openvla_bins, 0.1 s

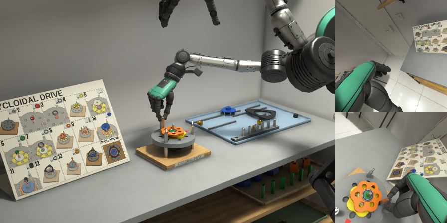R -19 20 1847, -1 94 34, -74 22 -64, 1, tips 15 36 124, 16 58 126, 7 45 63, -10 42 56, -22 42 51. L 52 -208 1198, 0 94 33, 100 -1 2, 96, tips 15 12 123, 21 -106 124, 4 -106 125, -13 -107 122, -28 -104 102. Base. Camera 1572, 0 -94 -34

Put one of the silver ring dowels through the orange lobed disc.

128 130 129 128 128 128 0 128 128 128 128 128 128 128 128 128 128 128 128 128 128 128 128 128 128 128 128 128 255 128 128 128 128 128 128 128 128 128 128 128 128 128 128 128 128 128 128
